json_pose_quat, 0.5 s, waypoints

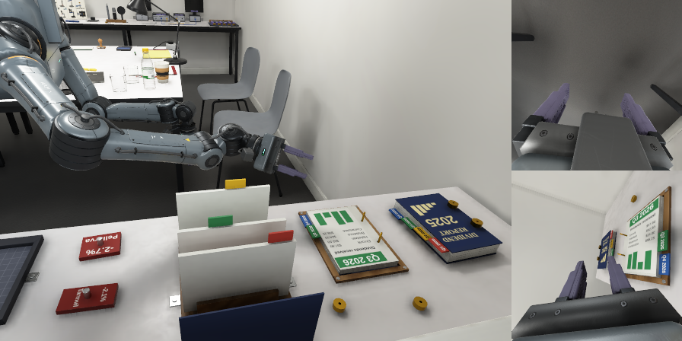R 683 -583 912, 75 -65 -13, -39 -26 -88, 39. L 490 43 635, 0 0 -100, 0 -100 0, 94. Base. Camera 303 -1183 1310, 32 79 -52, 94 -35 5
{"right": {"position": [0.683, -0.583, 0.912], "rotation": [0.125, -0.462, 0.595, -0.646], "gripper": 0.039}, "left": {"position": [0.490, 0.043, 0.635], "rotation": [0.001, 1.000, 0.000, 0.000], "gripper": 0.094}, "base": [0.000, 0.000, 0.000]}

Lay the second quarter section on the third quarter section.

{"right": {"position": [0.585, -0.592, 0.957], "rotation": [0.076, -0.660, 0.434, -0.608]}, "left": {"position": [0.491, 0.044, 0.635], "rotation": [0.000, 1.000, 0.000, 0.000]}}
